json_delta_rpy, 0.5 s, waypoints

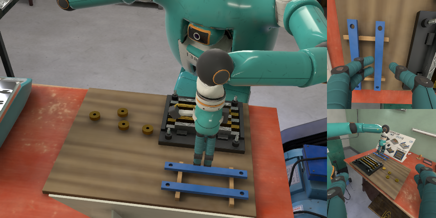R 247 -266 317, 63 71 -32, 78 -58 23, 126, tips 0 -75 146, 12 74 147, -12 74 147. L 603 134 78, -1 -1 -100, -96 -26 1, 29, tips 0 23 145, 12 -23 147, -12 -23 147. Base. Camera 1238 272 725, -73 -27 -63, -38 93 3

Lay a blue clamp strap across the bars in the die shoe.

{"right": {"position": {"x": -0.2, "y": -0.1, "z": 0.1}}, "left": {"position": {"x": 8.0, "y": 2.0, "z": -4.7}, "rotation": {"roll": 0.1, "pitch": -0.5, "yaw": 0.0}, "thumb": {"thumb_x": 0.0, "thumb_y": -0.1, "thumb_z": -0.1}, "index": {"index_x": 0.0, "index_y": 0.4, "index_z": -0.1}, "middle": {"middle_x": 0.0, "middle_y": 0.5, "middle_z": 0.2}}, "base": {"forward": -0.1, "left": 0.0, "turn_left": 0.0}}
